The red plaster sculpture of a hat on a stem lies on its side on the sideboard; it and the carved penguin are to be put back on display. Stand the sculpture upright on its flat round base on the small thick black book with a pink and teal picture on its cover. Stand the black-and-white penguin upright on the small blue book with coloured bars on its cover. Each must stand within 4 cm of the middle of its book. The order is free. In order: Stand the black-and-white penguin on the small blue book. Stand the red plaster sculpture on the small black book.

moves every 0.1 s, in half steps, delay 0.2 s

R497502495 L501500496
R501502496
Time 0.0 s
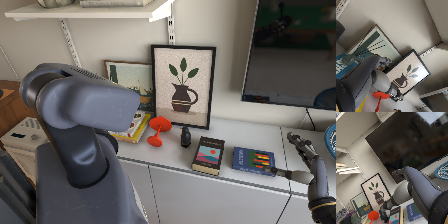C538 R569614348437508578570461560096t515488623i521606624m504606625r487607622l472604602e534676257 L432626452598502520520498402096t515512623i521394624m504394625r487393622l472396602e417687370

Ri501500500r500489501l500498501 L497500495
Ri502500500m501500500r500458494l502476507
R501504496i502500500m502500500r502437467l506446496
Rm502500500r503451448l507440468
Rl505463455
Rl501490466
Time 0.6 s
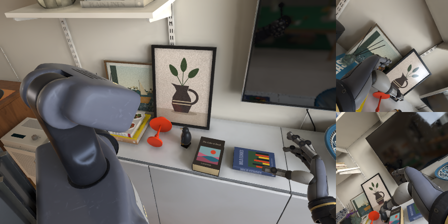C538 R569614348438508578570461560096t515488623i523605624m505606625r488561612l474575609e534676257 L433626452598502520520498402096t515512623i521394624m504394625r487393622l472396602e417687370

Rl500500486
Rt500501500i500498501m500499500r500500495l500501494
R495506503498500500500t500505501i500492501m500495500
R489512516494500497500
R480520533491502496500t500508501m500495500
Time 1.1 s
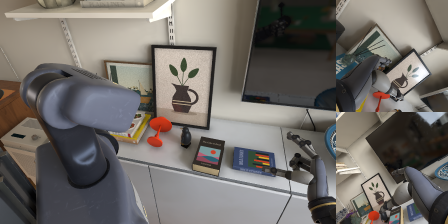C538 R569614348438508578570461560096t515488623i523605624m506606625r490540569l478538562e534676257 L433626452598502520520498402096t515512623i521394624m504394625r487393622l472396602e417687370

R471528550485502495500i501498500m500495500
R462536564479502492500t500502500i501500500m501500500
R458540574477502492500t500509501i500495500m500496500r500501499l500500499e522486557
R455544579475504491500t500501500i500499500m500497500r500501500l501500500e518486570
R453544581473504491500t500499500e518484579
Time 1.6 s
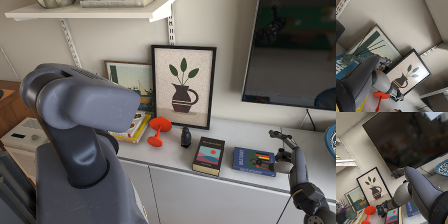C538 R562621360439521576569466564086t515497624i524597625m506599625r490540566l479539560e535676259 L433626452598502520520498402096t515512623i521394624m504394625r487393622l472396602e417687370

R451544580475502491500i500502500e530474571
R453546581475502491500e536464568
R455546579475504491500e544454569
R453546581475504491500r500499500e550444572
R453548581475504491500e548436582
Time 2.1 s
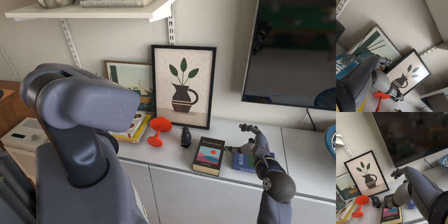C538 R549633383443543570567476570083t515498625i524596625m506596625r490541566l479539560e540672269 L433626452598502520520498402096t515512623i521394624m504394625r487393622l472396602e417687370

R453548579475504491500e540432593
R453550579475504491500e528432605
R453552579475504491500e512432612
R451552576477504492500e492440619
R452554575477502492500e473450623
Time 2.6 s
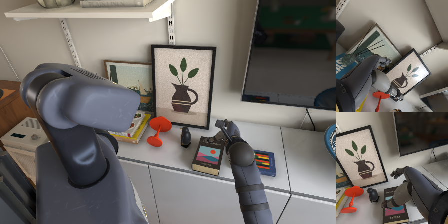C538 R536647406449563558568488572084t515497625i524596625m506596625r490540566l479539560e551658283 L433626452598502520520498402096t515512623i521394624m504394625r487393622l472396602e417687370

R455552567479502494500e469448614
R459546556483502495500e473438601
R470536541487502494500e476438585
R479526527492502497500e475448571
R488514512496502499500e476464555
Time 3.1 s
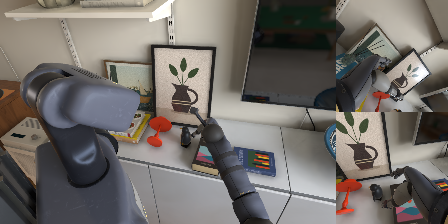C538 R523662426455577545569498573084t515497625i524596625m506596625r490540566l479539560e549645304 L433626452598502520520498402096t515512623i521394624m504394625r487393622l472396602e417687370

hold
R499502496
hold
hold
hold
hold
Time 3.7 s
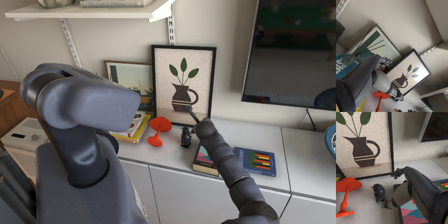C538 R521666430457580542570500572084t515497625i524596625m506596625r490540566l479539560e549639309 L433626452598502520520498402096t515512623i521394624m504394625r487393622l472396602e417687370

R497502493
hold
R497502493
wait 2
R496510501500496500500
R491520506500490500500e476478542
R481532513500488500500e475468550
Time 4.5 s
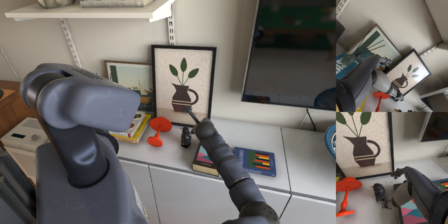C538 R520666430457580542570500572084t515497625i524596625m506596625r490540566l479539560e549639309 L433626452598502520520498402096t515512623i521394624m504394625r487393622l472396602e417687370

R478542518500488498500e465472557
R472552521500492500500e450488560
R468552519500496500500e440506560
R473544513
R478536508
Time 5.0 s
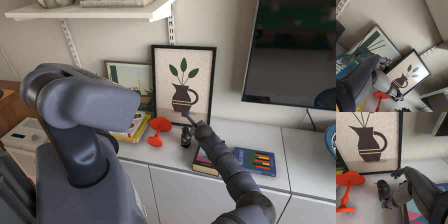C538 R515676435453580537562500578084t515497625i524596625m506596625r490540566l479539560e546636314 L433626452598502520520498402096t515512623i521394624m504394625r487393622l472396602e417687370

R483526505
R486520501
R491510496
R495504493
hold
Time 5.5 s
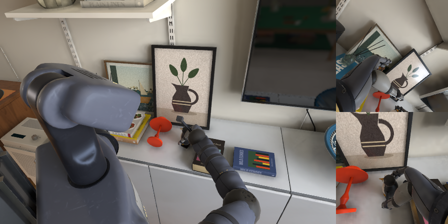C538 R510685439453580537562500579084t515497625i524596625m506596625r490540566l479539560e540639318 L433626452598502520520498402096t515512623i521394624m504394625r487393622l472396602e417687370

Rt500503500i500496500m500496500
Rt500504500i500495500m500495500
Rt500504500m500495500
Rt500504500i500495500m500495500
Rt500504500i500495500m500495500
Rt500504500i500495500m500495500
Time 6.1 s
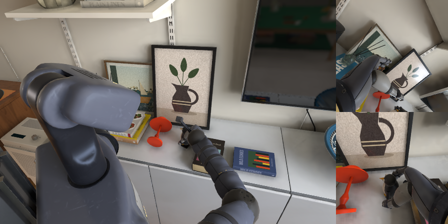C538 R510685439453580537562500578075t515501625i524591625m506592625r490540566l479539560e540640319 L433626452598502520520498402096t515512623i521394624m504394625r487393622l472396602e417687370

Rt500499500i500501500m500495500
Rt500504500i500498500m500498500
Rt500513500i499494500m500496499r500500498l500500498
Rt501521499i499489500m500492499r500500497l500500497
R497500493t501519499i499490500m500492499r500500497
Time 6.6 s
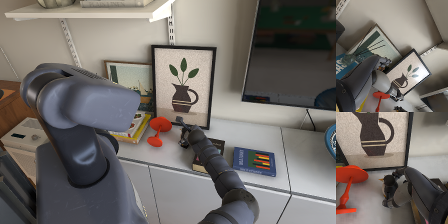C538 R510685439453580537562500578069t515503625i524588625m506586625r490540566l479539560e540640319 L433626452598502520520498402096t515512623i521394624m504394625r487393622l472396602e417687370

R497490493t501519496i500487498m500487498r500500497l501500497
R497476493t500516497i500486498m500486498r500500497
R497464493t500516496i499487498m500485497r500500497l501500498
R498458491t500518496i499490499r500500497l500500498
R498462491i499492499m500487497r500500497l500500498
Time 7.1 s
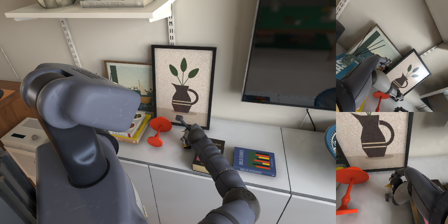C538 R510682439453580537562500578041t516520624i524575625m506578625r491540562l479539556e540638319 L433626452598502520520498402096t515512623i521394624m504394625r487393622l472396602e417687370

R497474493i499493499l500500498
R497488493r499501498l500501498
R497496493
hold
Rt502519496r500501499l500501499
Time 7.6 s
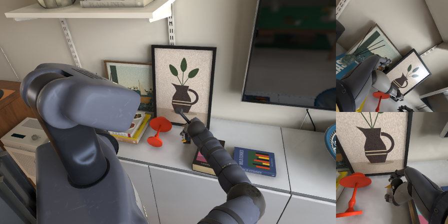C538 R510674439453580537562500578040t515520624i524573625m506577625r491540558l479539552e543634319 L433626452598502520520498402096t515512623i521394624m504394625r487393622l472396602e417687370

R499500492
R510494490500502500500
R523484484500504500500r500502499l500501500
R537472476498508498500
R550462471498510498500e506462511
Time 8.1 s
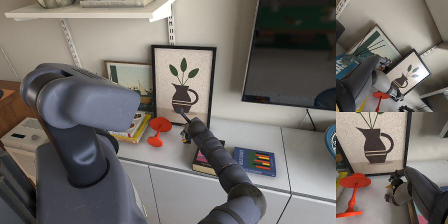C538 R511673439453580538563500578040t516520624i524573625m506577625r490541557l478541551e543634318 L433626452598502520520498402096t515512623i521394624m504394625r487393622l472396602e417687370

R565454467498514498500e513448506
R576450463498516498500e514452503
R581450460496516497500
R584456461496516497500
R587464459498518498500
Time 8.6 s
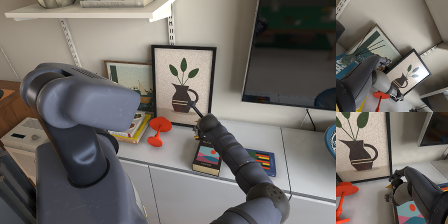C538 R527662432459581542571499571040t516520624i524573625m506577625r490543556l478542551e553624311 L433626452598502520520498402096t515512623i521394624m504394625r487393622l472396602e417687370

R589472457498518498500
R591486458496518497500
R591504458496518497500
R589526459498518498500
R584544461498518498500
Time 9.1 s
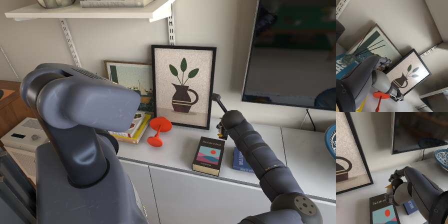C538 R553653423468583546582499557040t516520624i524573625m506577625r490543556l478542551e561618300 L433626452598502520520498402096t515512623i521394624m504394625r487393622l472396602e417687370

R578556463499516496500
R571562468499514496500
R556564474498512498500
R538562479498510500500
R521550486
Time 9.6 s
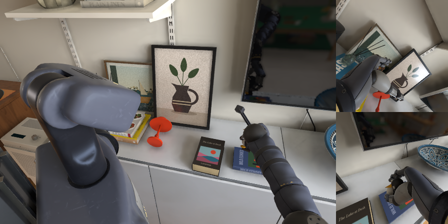C538 R576665414478585549590498544040t516520624i524573625m506577625r490543556l478542551e564622292 L433626452598502520520498402096t515512623i521394624m504394625r487393622l472396602e417687370

R508540489500502498500
R501530492
R499524494
R497514495
hold
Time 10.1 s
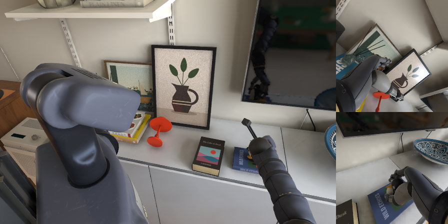C538 R583678411481585549592498540040t516520624i524573625m506577625r490543556l478542551e563628291 L433626452598502520520498402096t515512623i521394624m504394625r487393622l472396602e417687370

R497504495
hold
Rt501514497i498495499m500490497
Rt500505499i499498499m500496499
Rt500499500i500501500m500501500
Rt500498500i500502500m500502500
Rt500497500i500503500m500504500
Rt500496500i500504500m500504500
Rt500488500i500514500m500512500r500500503l501498502
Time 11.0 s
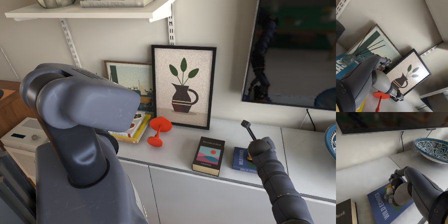C538 R583679411481585549592497540044t516518624i524575625m506578625r490543556l478542551e563629292 L433626452598502520520498402096t515512623i521394624m504394625r487393622l472396602e417687370

Rt499481500i500521500m500518500r500499504l500499503
Rt499481500i499519500m500517500r500498507l500498505
Rr500499504l500500504
Ri500504500r499501504l500500502
Ri500501500r500500502l500500502
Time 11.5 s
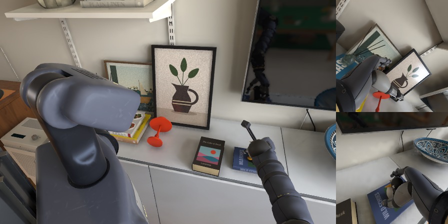C538 R583679411481585549592497540083t515499624i524596625m506597625r490541560l478540554e563629292 L433626452598502520520498402096t515512623i521394624m504394625r487393622l472396602e417687370

R499500494t500497500i500503500m501503500r500500502
R500492490
R501482484r500499501l501500501
R504472478r500499501
R507464475
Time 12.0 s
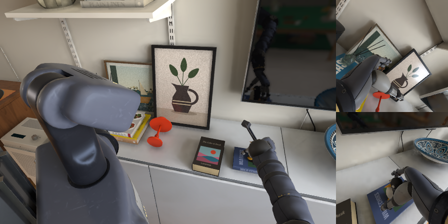C538 R583678411481585549592497540096t515491624i524603625m506603625r490541565l478540558e563629291 L433626452598502520520498402096t515512623i521394624m504394625r487393622l472396602e417687370

R510452467l500499501
R511444463
R511444463
R508454467
R507466475
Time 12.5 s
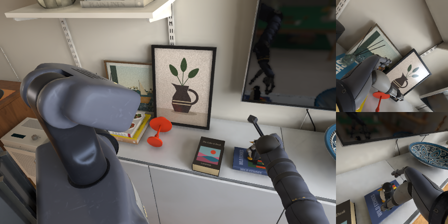C538 R585667404481585549592497540096t515491624i524603625m507603625r490540566l478539559e567623284 L433626452598502520520498402096t515512623i521394624m504394625r487393622l472396602e417687370

R505478483
R502490490
R499498494
hold
hold
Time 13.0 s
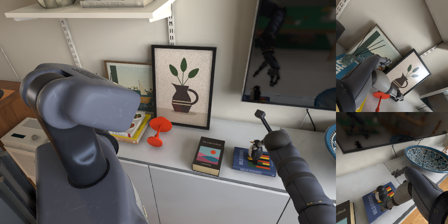C538 R587658399481585549592497540096t515491624i524603625m507603625r490540566l478539559e569618278 L433626452598502520520498402096t515512623i521394624m504394625r487393622l472396602e417687370

R495500483 L504492499496502501500t500496501i500504501m500504500r500504500l500503502
R488498467 L514484501491504502500t500489501i500512501m500512500r500512500l500509505
R480494452 L524474502485508505500t500489501i500514501m500512500r500512500
R475492436 L531468506479510506500t500487500i500511500m500512500r500512500l501509504
R470490421 L539466509474512507500t500488500i500511500m500512500r500512500l501510503
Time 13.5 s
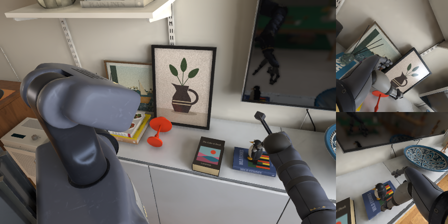C538 R586657395481585549592497540096t515491624i524603625m507603625r490540566l478539559e570618275 L435624452598505517517493402086t515504624i521404626m504402625r488402622l472402606e414686373

R467488413 L545464508472512511500t500488500i500511500m500512500r500512500l500510502
R466488408 L547468509469510513500t500487500i500511500m500512500r500512500l500512501
R466490410 L548476507469508513500t500489500i500511500m500512500r500512500l500512500
R470492421 L546486506469506515500t500491500i500505500m500505500r500505500l500504500
R475494434 L542494504468504517500t500498500i500504500m500505500r500505500l500504500
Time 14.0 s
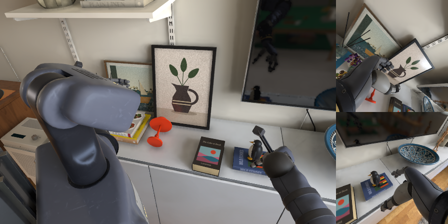C538 R577653373482585549592497539096t515491624i524603625m507603625r490540566l478539559e570617254 L448616455598517503509468406049t515485625i521422626m504421625r488421622l472419609e399675391

R483498450 L540504501470502519500t500498500i500502500r500502500
R488498465 L536512501472498519500t500493499i500507499m500503500
R493500482 L535522498472496521500t500498500i500501500m500501500e473444538
L531530498474496522500e466438528
R501502496 L527538497475494524500e475444526
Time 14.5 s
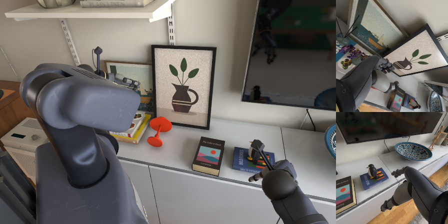C538 R572651360481585549592497540096t515491624i524603625m507603625r490540566l478539559e568616239 L459618457594534495516444419033t515477624i521430625m504428625r488427622l472425609e391660407

L525542494475492524500e487452528
L521548494477490524500t500501500e487452526
L516556493481488527500e480444521
L511562494482486529500e482448519
L509566494485486528500e496454522
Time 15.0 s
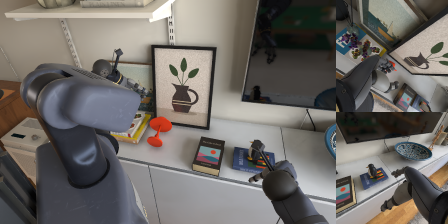C538 R572652359481585549592497540096t515491624i524603625m507603625r490540566l478539559e568616239 L466631457584553492536433436035t515478624i521428626m504428625r488427622l472425609e384646414

L505570493487486528500
L501572492486484530500
L499574492488484530500
L498576491493484529500
L496568491493486525500
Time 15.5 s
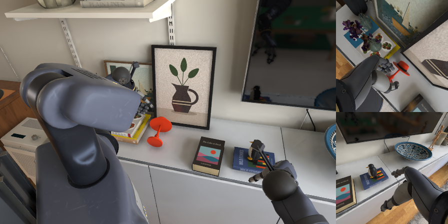C538 R572651359481585549592497540096t515491624i524603625m507603625r490540566l478539559e568616239 L467652456568573494563438452036t515479624i521428626m504428625r488427622l472425609e382636418

L495558493494488521500
L497542493497490516500
L497526493498494512500e514466523
L499512494
hold
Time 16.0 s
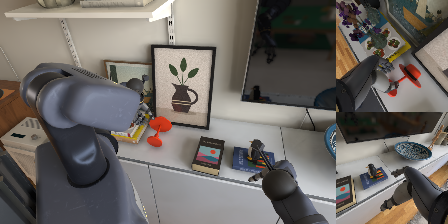C538 R572651359481585549592497540096t515491624i524603625m507603625r490540566l478539559e568616239 L466668456552585497579451463036t515479624i521428626m504428625r488427622l472425609e384629423

L499500496
hold
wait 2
L501500492
R503504496 L502500490
hold
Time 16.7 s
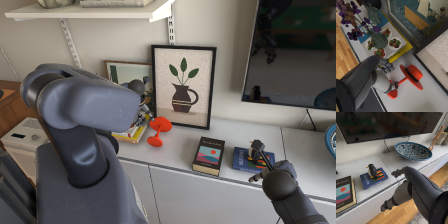C538 R572651359481585549592497540096t515491624i524603625m507603625r490540566l478539559e568616239 L465669456551586497580452464036t515479624i521428626m504428625r488427622l472425609e385627424

hold
L507512493
L518528493500498500500
R501502496 L528546493
L536558492
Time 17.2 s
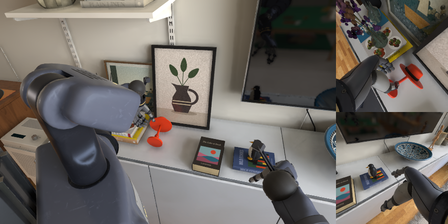C538 R572652359481585549592497540096t515491624i524603625m507603625r490540566l478539559e568616239 L466670455551586497580452464036t515479624i521428626m504428625r488427622l472425609e385626424

L532556492
L526546493500498498500
L518534493
L512524492
L505512493
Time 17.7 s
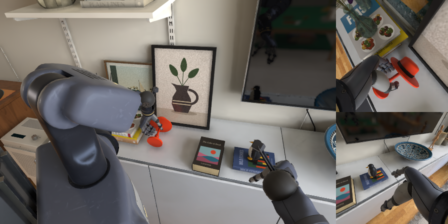C538 R572652359481585549592497540096t515491624i524603625m507603625r490540566l478539559e568616239 L475684454551586498580451465036t515479624i521428626m504428625r488427622l472425609e393617431

L499504494
hold
Lt500496500i500505500m500504500r500504500l500503500
Lt500495500i500506500m500505500r500505500l500504500
Lt500495500i500506500m500505500r500505500l500504500
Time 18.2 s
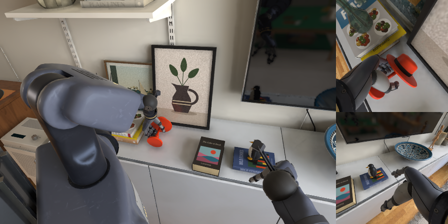C538 R572652359481585549592497540096t515491624i524603625m507603625r490540566l478539559e568616239 L477687454552586498580451465036t515479624i521428626m504428625r488427622l472425609e395614433

Lt500495500i500506500m500505500r500505500l500505500
Lt500496500i500506500m500505500r500505500l500505500
Lt500496500i500506500m500505500r500505500l500505500
Lt500496500i500506500m500505500r500505500l500506500
Lt500496500i500507500m500505500r500505500l500506500
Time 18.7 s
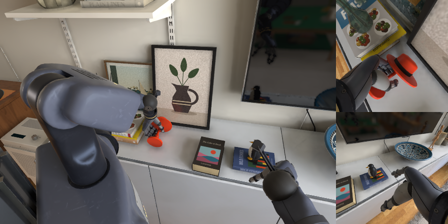C538 R572652359481585549592497540096t515491624i524603625m507603625r490540566l478539559e568616239 L477687454552586498580451465020t515471624i521437626m504436625r488435622l472432609e395614433

Lt500495500i500507500m500505500r500505500l500506500
Lt500495500i500507499m500505500r500506500l500506500
Lt500495500i500504499m500505500r500506500l500506500
Lt499500500i500502499m500506500r500506500l501506500
Lt500495498i500504498m500501499r500502499l501507500
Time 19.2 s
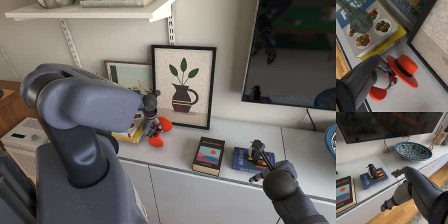C538 R572652359481585549592497540096t515491624i524603625m507603625r490540566l478539559e568616239 L477687454552586498580451465005t515465625i521446626m504444626r488442622l472441610e395614433

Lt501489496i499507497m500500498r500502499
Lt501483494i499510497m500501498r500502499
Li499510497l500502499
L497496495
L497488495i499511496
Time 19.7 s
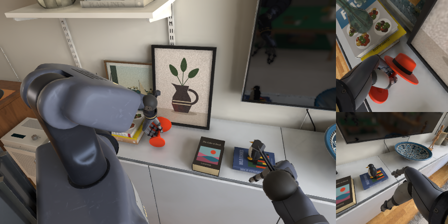C538 R572652359481585549592497540096t515491624i524603625m507603625r490540566l478539559e568616239 L477687454552586498580451465000t516463624i521448626m504447624r487446622l472449610e395614433

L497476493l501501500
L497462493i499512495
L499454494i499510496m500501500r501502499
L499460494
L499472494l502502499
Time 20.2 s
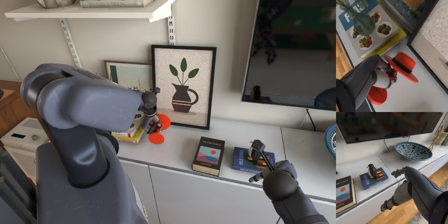C538 R572652360481585549592497540096t515491624i524603625m507603625r490540566l478539559e568616239 L477682454552586498580451465000t516461623i521450625m504449624r487448621l472450610e394616432

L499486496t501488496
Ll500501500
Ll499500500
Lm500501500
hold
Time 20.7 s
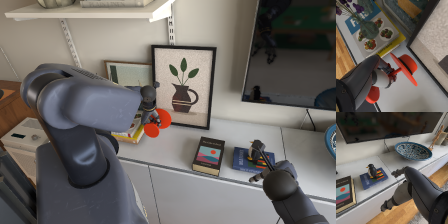C538 R572652359481585549592497540096t515491624i524603625m507603625r490540566l478539559e568616239 L477676454552586498580451465000t515458623i521449626m504449624r488449621l473451609e394617432

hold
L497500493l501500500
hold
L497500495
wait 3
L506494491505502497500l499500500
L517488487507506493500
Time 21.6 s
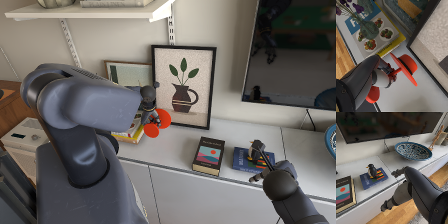C538 R572652359481585549592497540096t515491624i524603625m507603625r490540566l478539559e568616239 L477676454552586498580451465000t515458623i521449626m504450624r488449621l473451609e393617432

L529480485510508488500
L538476483515512482500l501501500
L546472480518514479500
L551468479520516477500
L555466478521518475500
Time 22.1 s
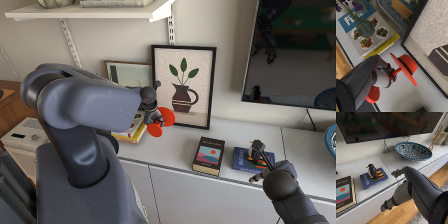C538 R572652359481585549592497540096t515491624i524603625m507603625r490540566l478539559e568616239 L483672453559581502573447456000t515458623i521449626m504450624r488449621l472451609e394617432

L555468476521518475500
L553470475521516475500
L549472476520516477500
L536480482513512482500
L521490488508506489500
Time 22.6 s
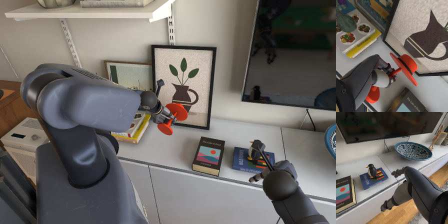C538 R572652359481585549592497540096t515491624i524603625m507603625r490540566l478539559e568616239 L499663448576564505552444435000t515458623i521449626m504450624r488449621l473451609e397612434

L512494490505504495500
L510494492503502494500
L512494490503502492500l500501500
L514496488503502492500
L514496488501500492500
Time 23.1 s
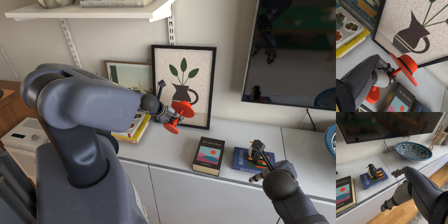C538 R572652360481585549592497540096t515491624i524603625m507603625r490540566l478539559e568616239 L505659446582556504541446426000t515458623i521449626m504450624r488449621l473451609e399609436

L514494490502498490500
L520490489506500487500
Rm500499500 L534484482511506482500
L545478474517510475500
L548480470517510473500
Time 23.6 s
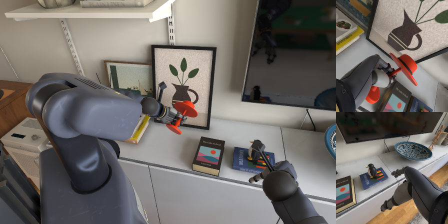C538 R572652359481585549592497540096t515491624i524603625m507603625r490540566l478539559e568619239 L509658444586551503533449421000t515458623i521449626m504450624r488449621l472452610e401612436

L548484470518510471500
L549488468518508469500
L545490466520508469500l501500499
L546490462521508465500
L542496457521508463500
